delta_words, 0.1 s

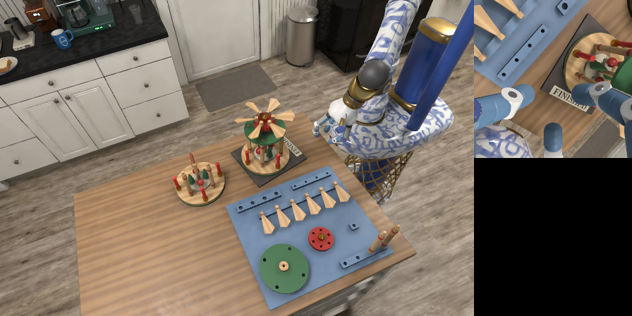R 228 749 659, -34 94 4, -57 -24 79, 38, tips 0 -27 146, 23 14 147, -23 13 146. Base. Camera 1033, -7 79 61, 100 8 0

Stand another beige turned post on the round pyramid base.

R right 32 down 5 near 52 tipaway 3 ccw 8 tipleft 2 open 1t500501500i500500500m500500500 B500500500
